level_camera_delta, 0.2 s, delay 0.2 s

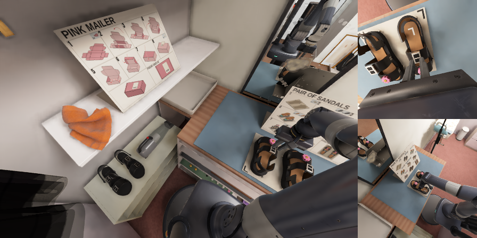R 477 544 234, 0 100 0, -82 0 57, 14. Base. Camera 707, 0 81 59, 100 0 0

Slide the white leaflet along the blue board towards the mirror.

R500488499 B500500500
